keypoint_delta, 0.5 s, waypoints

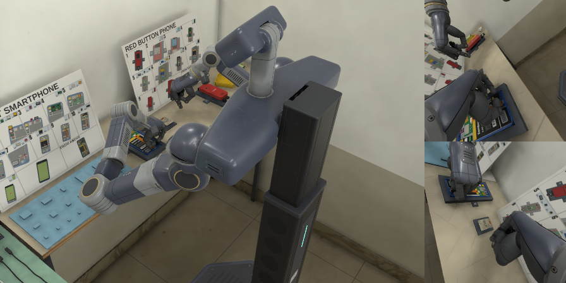R -84 1002 1404, 0 100 0, -100 0 -4, 0, tips 21 44 80, 17 48 125, 6 44 74, -10 40 66, -22 39 60. L -167 1058 1241, 1 100 4, -61 4 -79, 3, tips 18 -33 107, 18 -59 108, 6 -44 65, -10 -41 58, -21 -41 52. Base. Camera 1078, 2 64 77, 100 -4 0

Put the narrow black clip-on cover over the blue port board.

R500500500t500500500i500500500m500500500r500500500l500500500 L501503499501501504496501496m500500500r500499499l500500500 B500500500
